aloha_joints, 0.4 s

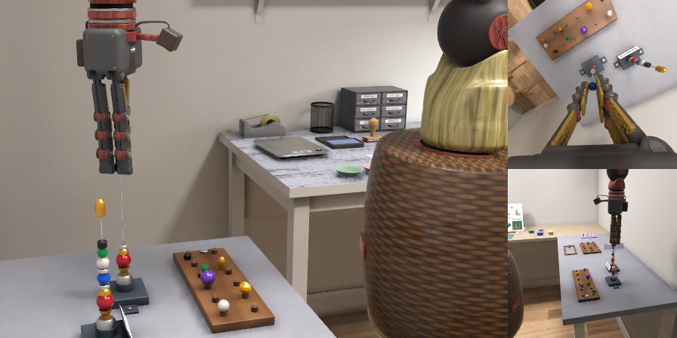R joints -22 17 25 89 0 49 29, 576 222 212, -1 0 -100, 13 99 0, 15. Torso joints 249. Camera 357 1159 449, 3 -97 -26, -100 -3 1
[-0.385, 0.298, 0.433, 1.557, 0.003, 0.854, 0.514, 0.11, 0.249]

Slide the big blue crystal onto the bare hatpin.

[-0.385, 0.306, 0.441, 1.558, 0.004, 0.836, 0.514, 0.07, 0.249]
